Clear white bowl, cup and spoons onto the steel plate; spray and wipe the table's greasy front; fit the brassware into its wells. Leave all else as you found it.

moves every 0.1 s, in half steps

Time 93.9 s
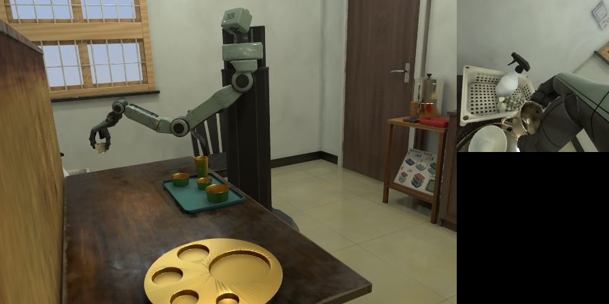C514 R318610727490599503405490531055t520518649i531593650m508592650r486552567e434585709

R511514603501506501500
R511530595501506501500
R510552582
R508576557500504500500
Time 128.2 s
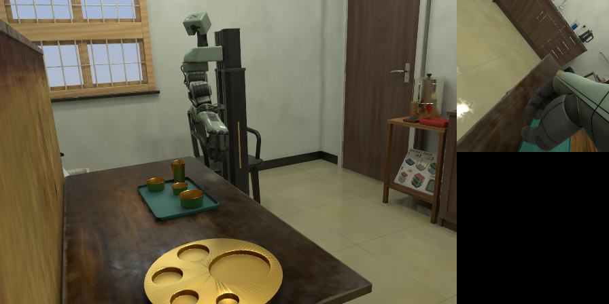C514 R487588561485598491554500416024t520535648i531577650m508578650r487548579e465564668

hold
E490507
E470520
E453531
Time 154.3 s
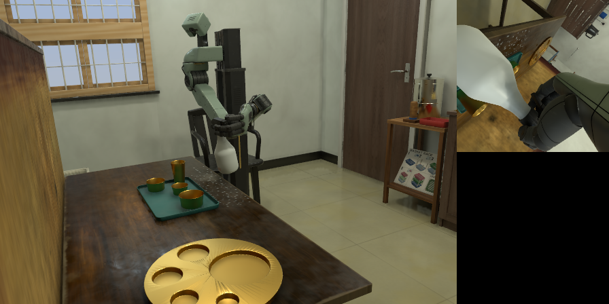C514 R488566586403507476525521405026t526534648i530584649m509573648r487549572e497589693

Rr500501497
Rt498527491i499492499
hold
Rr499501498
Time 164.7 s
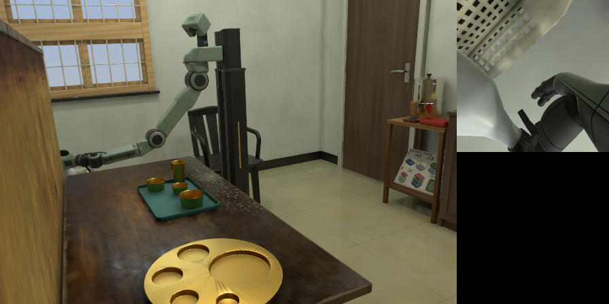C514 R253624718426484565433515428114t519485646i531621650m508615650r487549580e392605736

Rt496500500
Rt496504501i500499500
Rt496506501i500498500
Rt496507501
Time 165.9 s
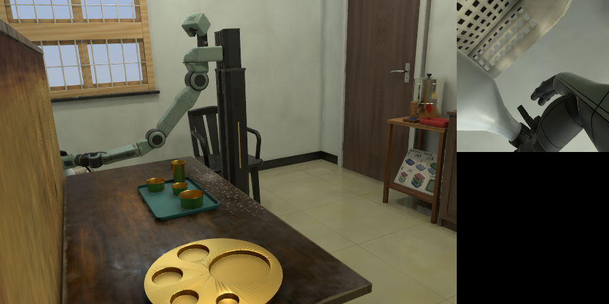C514 R253624718426484565433515428100t520497649i531617650m508616650r487549580e392605736

Rt495499499
hold
hold
R505498496t495498500
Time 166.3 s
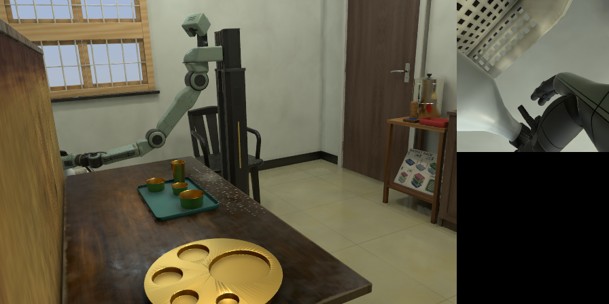C514 R253624718426484565433515428100t520497648i531617650m508616650r487549580e392605736

R510498493
R516496485
R523492480
R526488475
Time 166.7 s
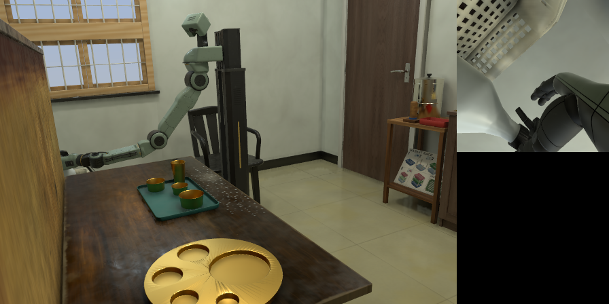C514 R257624715426484565433515427102t519495649i531617650m508616650r487549580e396607735

R528488474
R531484474
R532478473t496499499
R533470470
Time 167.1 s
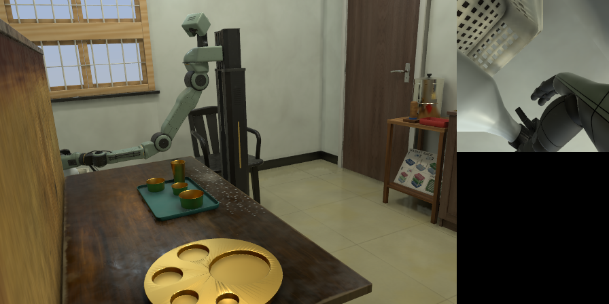C514 R263621709426484565433515427102t519496649i531617650m508616650r487549580e401611734

R534462469
R531468474
R519478483
R508488491
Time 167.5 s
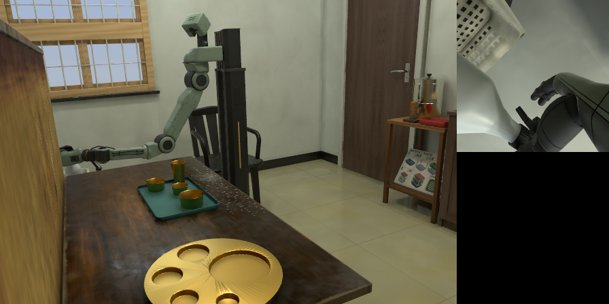C514 R270614703426484565433515427102t519495649i531617650m508616650r487549580e405613733

hold
hold
R500496500t496500499
hold
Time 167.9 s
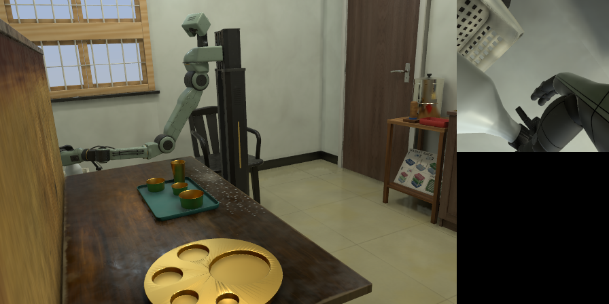C514 R270614703426484566433515428102t519496649i531617650m508616650r487549580e405613732

hold
hold
hold
Rt496499500
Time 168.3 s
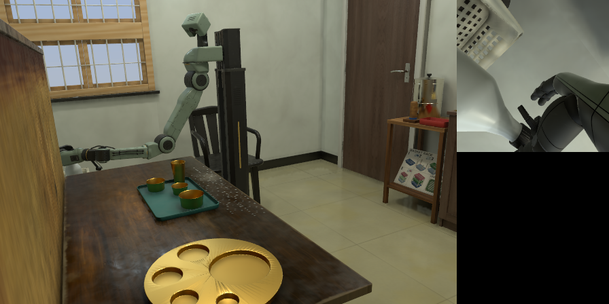C514 R270614703426484565433515428101t519496648i531617650m508616650r487549580e405613732

hold
hold
Rt496499500
hold
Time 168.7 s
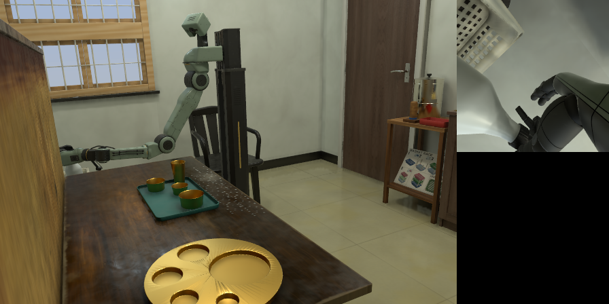C514 R270614703426484566433515428102t519496649i531617650m508616650r487549580e405613732

hold
hold
hold
hold
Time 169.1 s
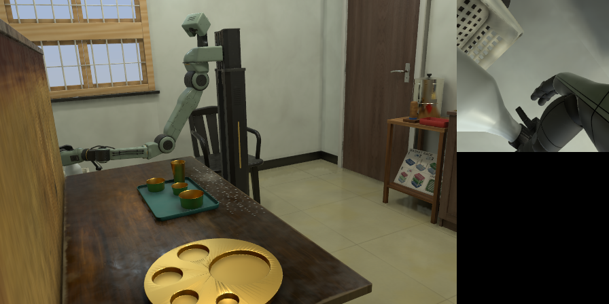C514 R270614703426484566433515428102t519496649i531617650m508616650r487549580e405613732

hold
hold
hold
hold
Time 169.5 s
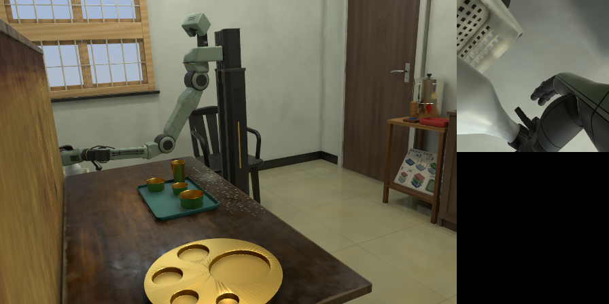C514 R270614703426484566433515428102t519495649i531617650m508616650r487549580e405613732

hold
hold
Rt497499499
hold
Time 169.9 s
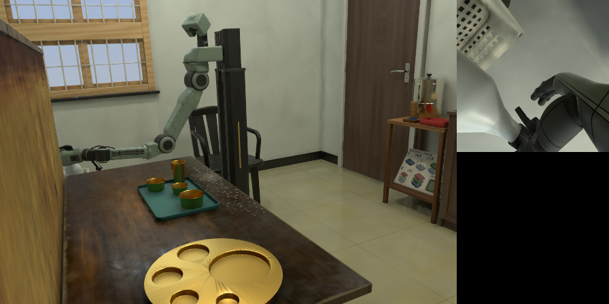C514 R270614703426484566433515428102t519496649i531617650m508616650r487549580e405613732

hold
Rt496499499
hold
hold
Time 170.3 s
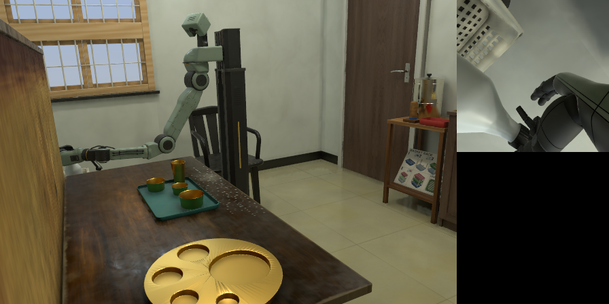C514 R270614703426484566433515428102t520495648i531617650m508616650r487549580e405613732

hold
Rt495499500
hold
hold
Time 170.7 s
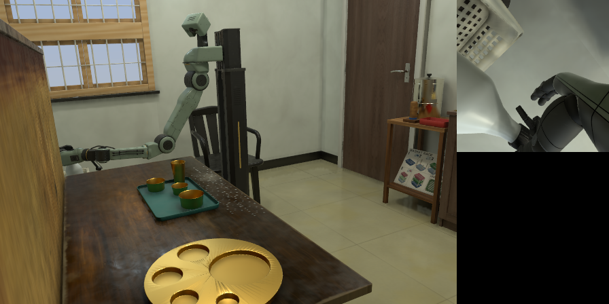C514 R270614703426484566433515428102t520495648i531617650m508616650r487549580e405613732

hold
Rt495500500
hold
hold
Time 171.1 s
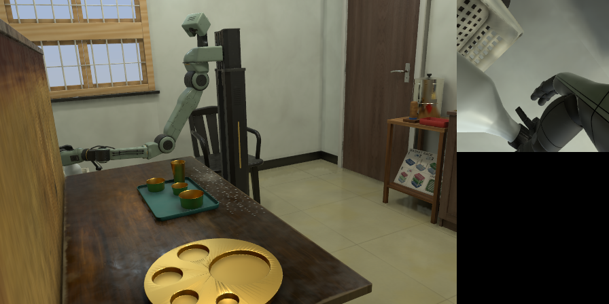C514 R270614703426484566433515428102t520495649i531617650m508616650r487549580e405613732

Rt495500499
hold
hold
hold
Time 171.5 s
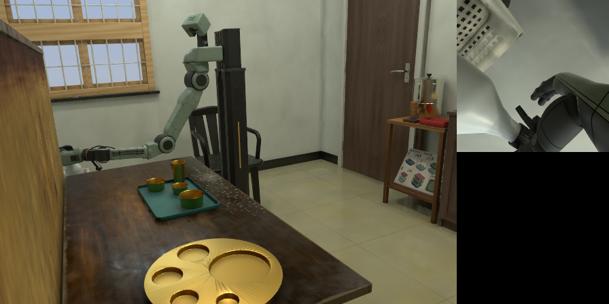C514 R270614703426484566433515428101t519496649i531617650m508616650r487549580e405613732

hold
hold
hold
hold
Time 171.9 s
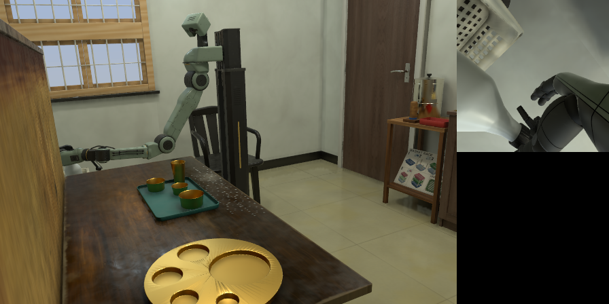C514 R270614703426484566433515428101t519496649i531617650m508616650r487549580e405613732

hold
Rt495499500
hold
hold
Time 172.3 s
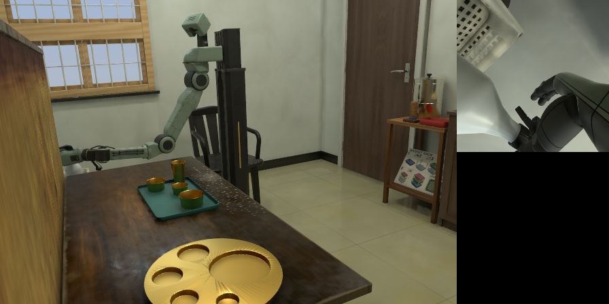C514 R270614703426484566433515428102t519495649i531617650m508616650r487549580e405613732

Rt496499499
hold
hold
hold
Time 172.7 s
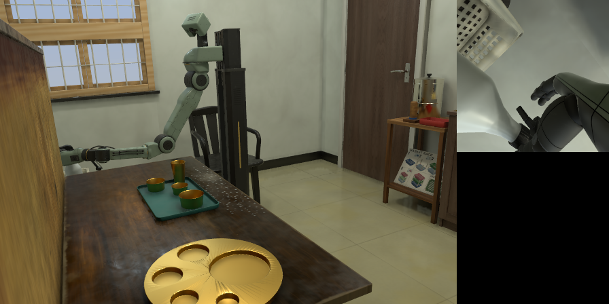C514 R270614703426484566433515428102t519496649i531617650m508616650r487549580e405613732

hold
hold
hold
R493494500499496498500t496496499i500503499m500504500
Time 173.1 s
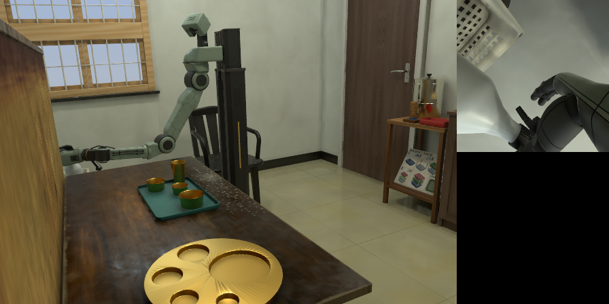C514 R270614703426484566433515428102t519495648i531617650m508616650r487549580e405613732

R484490502498492497500i500503500
R480488503499492496500t496495499
R477490503499492496500
R474490499499490496500t496498500
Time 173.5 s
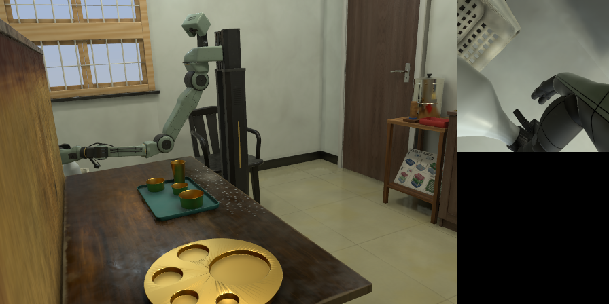C514 R266612703422487561437515423110t519491648i531620650m508620650r487549580e403612734

R473492501498488494500
R472494503496488495500t496500500
R472498503496488495500t496501500
R472500503498488494500t496501500
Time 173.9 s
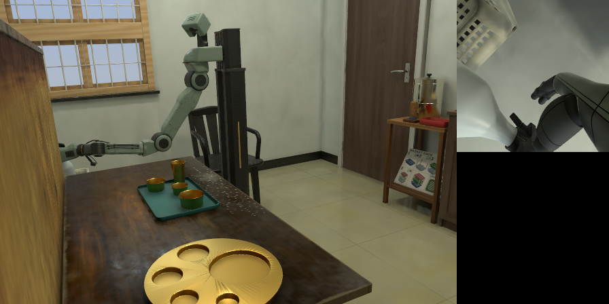C514 R259611703417491555445514418110t519491649i531620650m508620650r487549580e400611735

R471498502499488496500t496501500
R470498503499488496500
R471500505498488494500
R472504503498490494500t496500499
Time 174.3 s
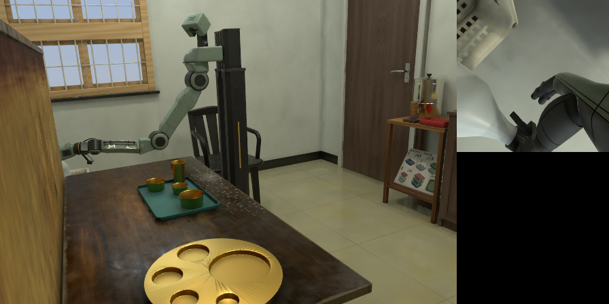C514 R252612703412495547453515413108t520493649i531620650m508620650r487549580e396608737

R474506502498490497500
R483514501499492496500
R488518501500494497500
R494518499t496499499
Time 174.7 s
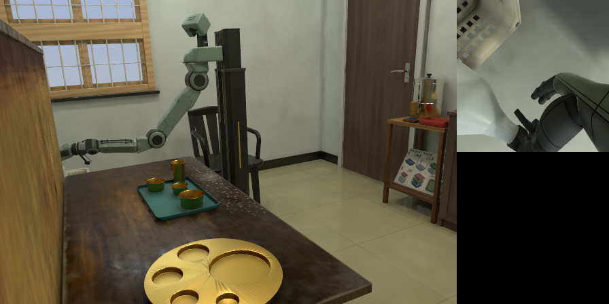C514 R248615704409498542458514410107t520493649i531620650m508620650r487549580e392606738

R499520498
R499520498
R499520498
R499520498t496499499
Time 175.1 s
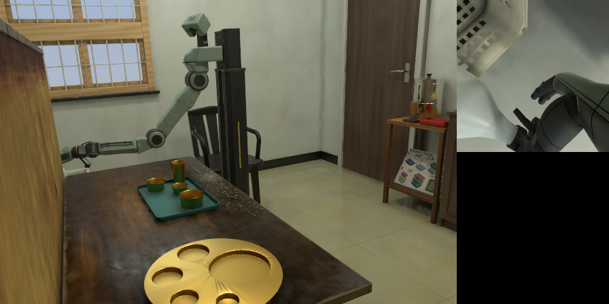C514 R248619704409498542459514410108t520493648i531620650m508620650r487549580e392606738

R502520499
R502516499t496498500
R499516498
R499516498
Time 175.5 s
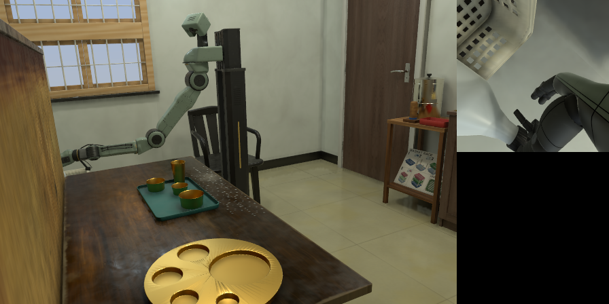C514 R248623703409498542459514410109t520492649i531620650m508620650r487549580e391605738

R500514500
R501514502
R504512505t496500499
R506512508
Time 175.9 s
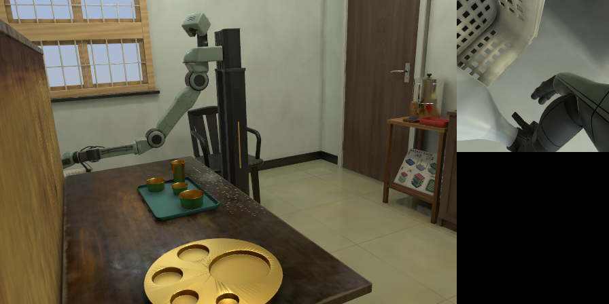C514 R248626704409498542459514410109t517491648i531620650m508620650r487549580e392605738

R508510511t499501500
R511508512t501501500
R511506512t502502501
R511506514t503502501
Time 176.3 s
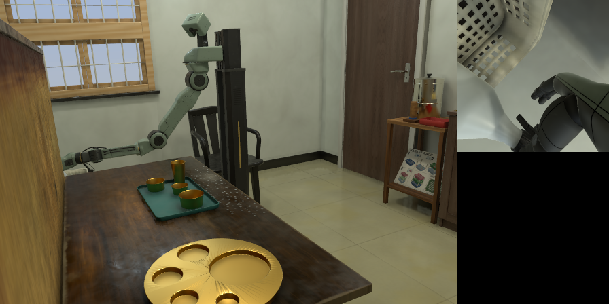C514 R251628706409498541459515410109t516492648i531620650m508620650r487549580e394608740

R511506514t503502501
R511504512t503502501
R511504512
R511504514t502501500
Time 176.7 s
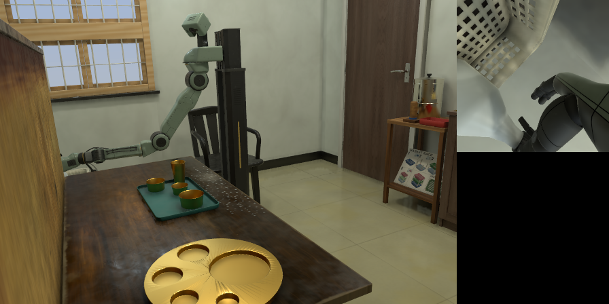C514 R253629709409498541459515410108t519493649i531620650m508620650r487549580e397611742

R510502513
R511502512
R511500514
R509498516t500499500
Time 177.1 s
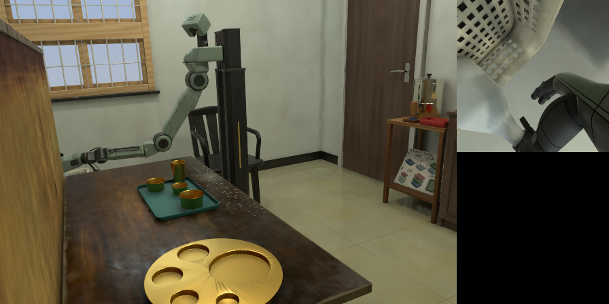C514 R255630712409498541459515410107t520494649i531620650m508620650r487549580e400613744

R508498514
R506500508t499499500
hold
hold
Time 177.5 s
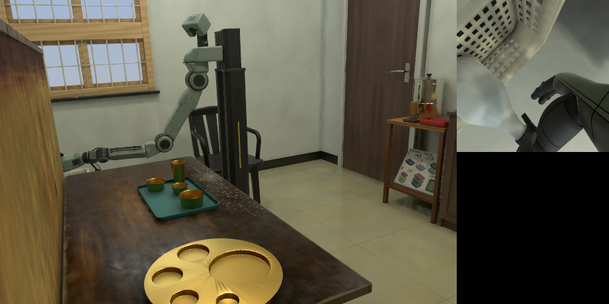C514 R256630714409498541459515410108t519492649i531620650m508620650r487549580e402614745

hold
hold
hold
R500502500
hold
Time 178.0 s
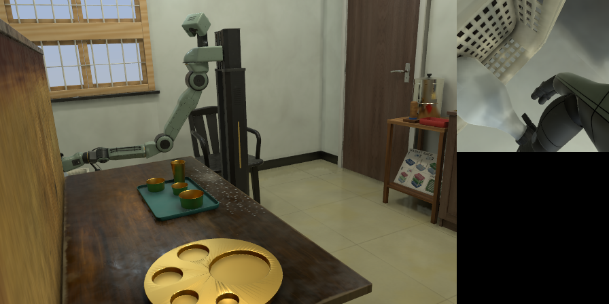C514 R256630714409498542459515410108t519492649i531620650m508620650r487549580e402614745

hold
hold
R512500493t500504500i500497500m500496500
R528500487499500498500t500507500i500494500m500493500
R539498483t500510500i500491500m500490500
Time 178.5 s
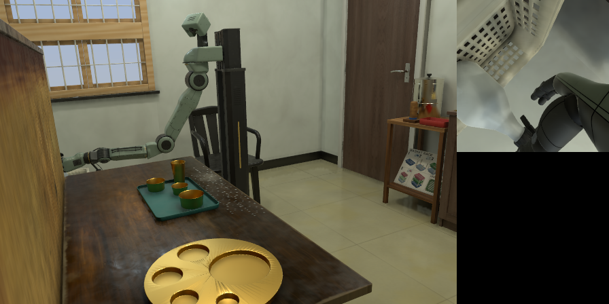C514 R259630713409499541459514410101t519496649i531616650m508616650r487549580e404616745

R545494481t500510500i500490500m500489500
R539490483499500498500t500511500i500490500m500489500
R530482487498500494500t500511500i500489500m500489500
R524480489497500492500t500511500i500489500m500489500
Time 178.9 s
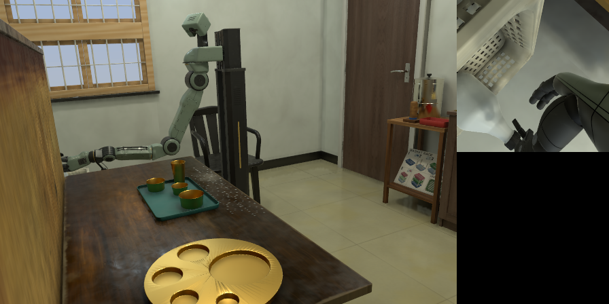C514 R268628709409501541459515410074t519509649i531603650m508603650r487549580e411620745

R524476489498500494500t500510500i500490500m500490500
R526454488497502492500i500498500m500496500r500500499
R528432487494502492500t500498500i500499500r499500500
R517434492494502495500t500499500i500498500m500499500
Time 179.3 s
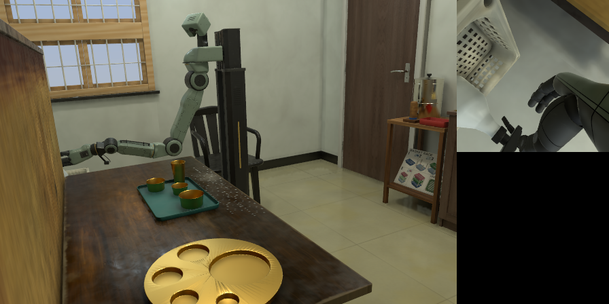C514 R274618706409508541460514410058t520518649i531596650m508595650r487549579e414621745

R504446502492506496500t500502500i500498500
R495458506486510495500t501517498i500492499m500493499r500500498
R493468510481516495500t500501500i500499500m500499500r501500500
R494476512475520494500t500498500
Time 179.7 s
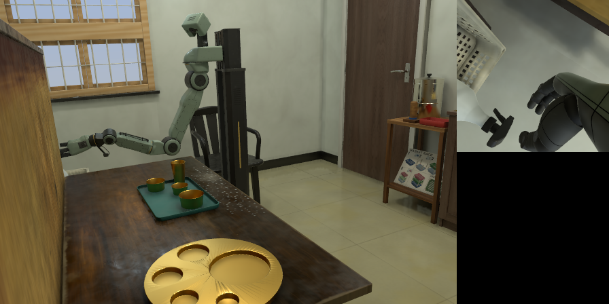C514 R274609707413516547454507412045t520526648i531590650m508590649r486549579e411619743

R492478513472522493500
R492484513472522493500
R492486513472522493500
R491488514471522492500
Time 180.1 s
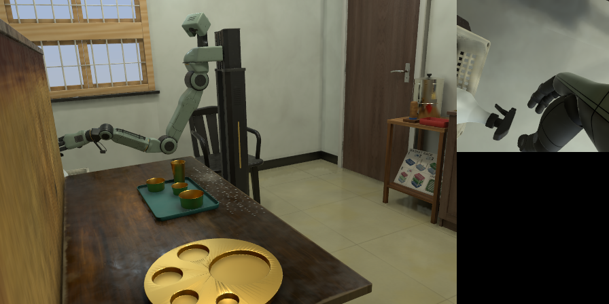C514 R273606711423532555440491421054t520519649i531593650m508593650r487549580e406616740

R492490516471522492500
R492490516471522495500
R492490516471522495500
R492490516472522493500
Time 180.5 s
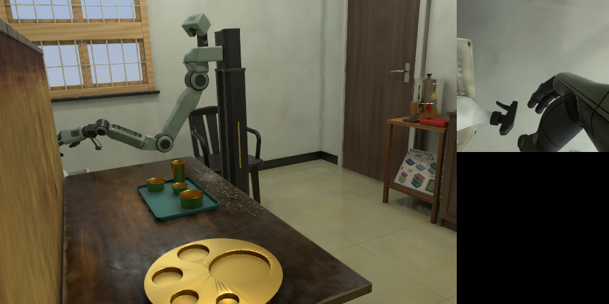C514 R271605715435549558426478436054t520519649i531593650m508593650r487549580e401612738

R492492516471522492500
R492492516471522492500
R491490517472520493500
R492490519472520493500
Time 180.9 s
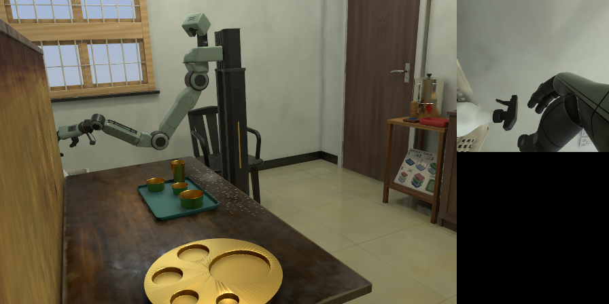C514 R270603718448565555416470455054t520519649i531593650m508593650r487549580e396608736

R492490519471522495500
R493492518471522495500
R493492518472522493500
R493492520471522492500
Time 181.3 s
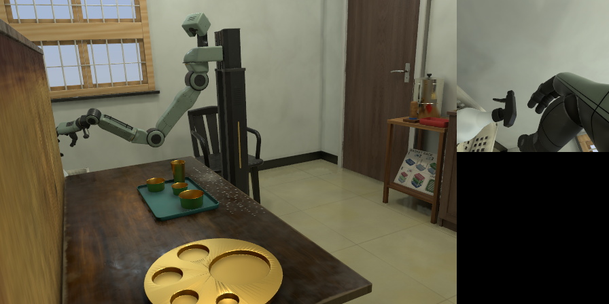C514 R269602722460579547408467477054t520519649i531593650m508593650r487549580e390604736

R493492520471522495500
R493492520471522495500
R493492520471520495500
R493492520471520495500
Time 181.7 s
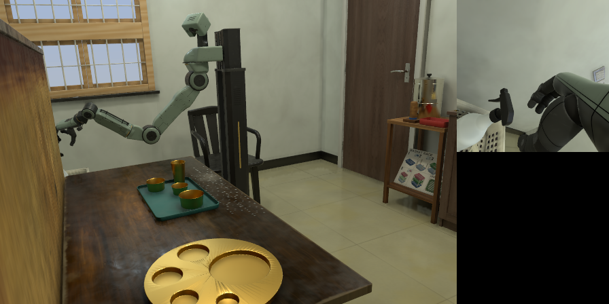C514 R268601726470590533405469500054t520519649i531593650m508593650r487549580e385599738

R493492520471522495500
R495494519471522495500
R494494522471522495500
R496498521471522495500
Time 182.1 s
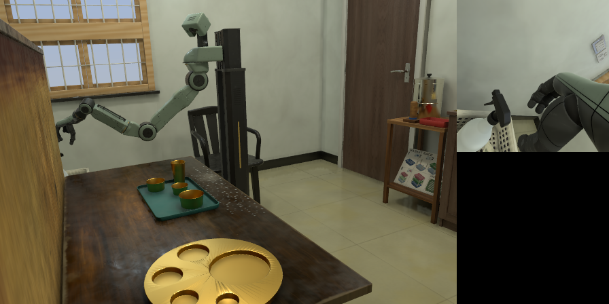C514 R267600730479596516406475523054t520519649i531593650m508593650r487549580e380595740

R494500522471522495500
R494506522471522495500
R495510524472522496500
R497520522472520496500
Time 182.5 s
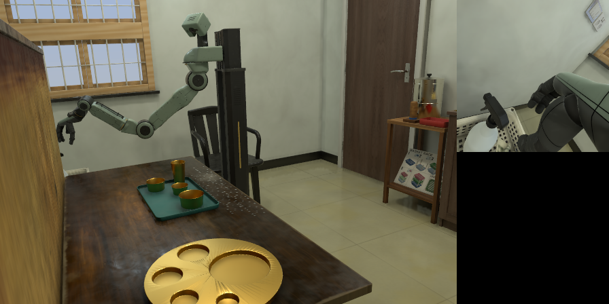C514 R266602734483599497411486543054t520519649i531593650m508593650r487549580e377593744

R496532521472520496500
R496552518476518495500
R498568514482514496500
R499588508489508498500
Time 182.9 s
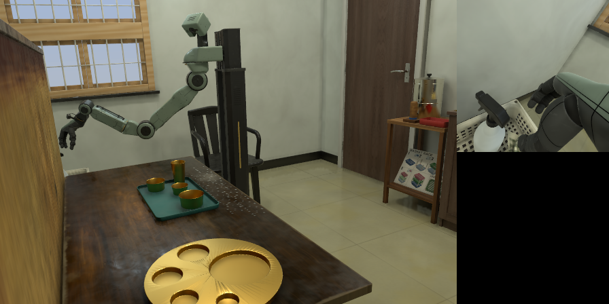C514 R265613737485597481417499556054t520519649i531593650m508593650r487549580e378595749

R500598503494504499500
R500594500
R500580500
R501560502
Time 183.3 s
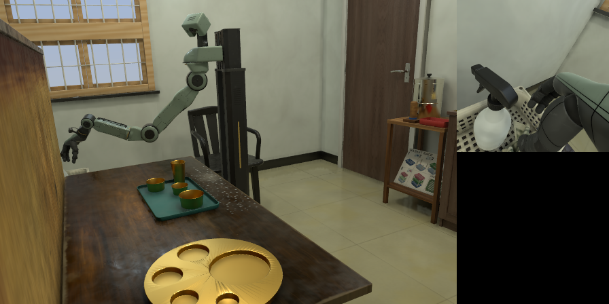C514 R265633737486597479418501558054t520519649i531593650m508593650r487549580e382600750

R501538502
R500518500
R500506500
hold
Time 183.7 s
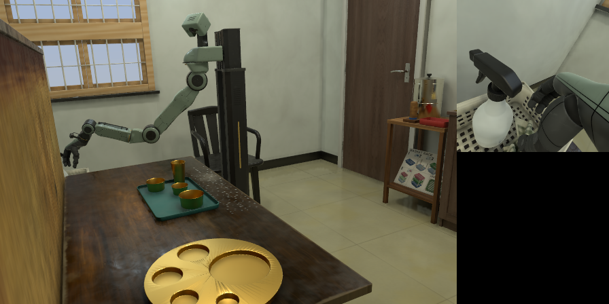C514 R265638737485597479418500558054t520519649i531593650m508593650r487549580e384601751

hold
R503508500503502498500
R504518502508502494500
R505532504513504490500
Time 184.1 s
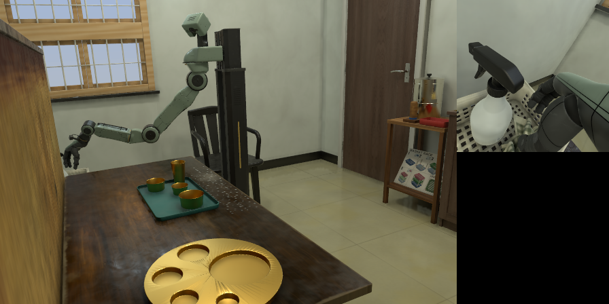C514 R266641738488598483419500559054t520519649i531593650m508593650r487549580e383601750

R506544505518508487500
R506550505519508485500
R506550505519508485500
R505550504514506489500
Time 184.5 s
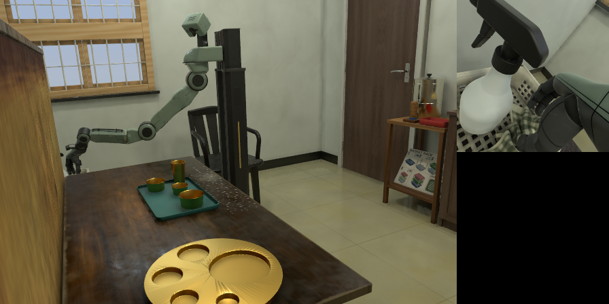C514 R268653740498600497423501564054t520519649i531593650m508593650r487549580e379596746

R504548502509504496500
R503546500506502498500
R500544500502500499500
R500536500
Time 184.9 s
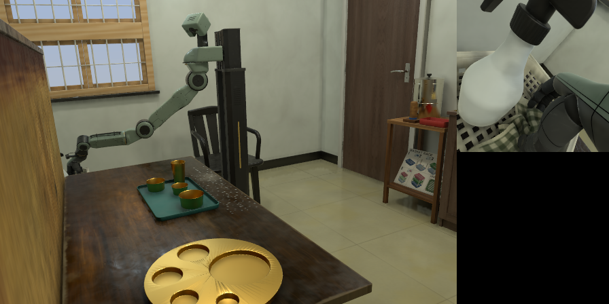C514 R268663740500600500424500565054t520519649i531593650m508593650r487549580e377592744

R500528500
R500516500
hold
hold
Rt500502500i500498500m500499500
